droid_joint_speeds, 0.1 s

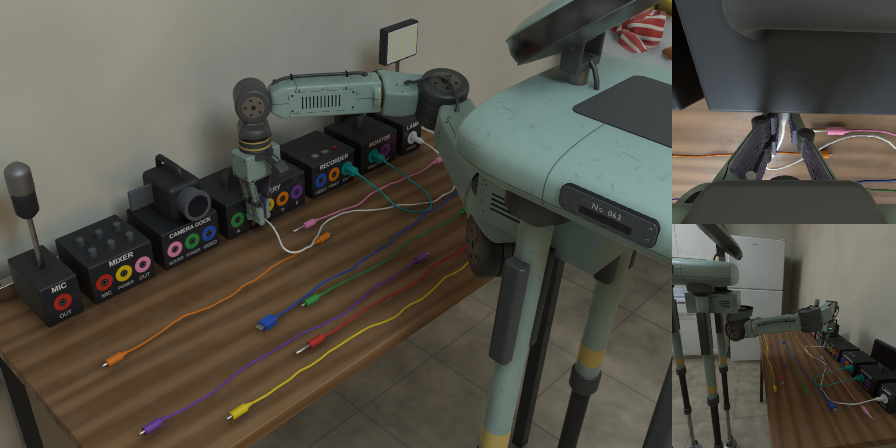R joints 36 105 -88 94 106 -91 56, 741 108 56, -2 0 -100, 4 -100 0, 12. Torso joints 575. Base. Camera -337 893 905, 61 -57 -55, -68 -74 0

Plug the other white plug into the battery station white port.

[0.08, -0.01, 0.06, 0.12, 0.04, 0.01, 0.02, 0.81, 0.000, 0.003, 0.000, 0.00]
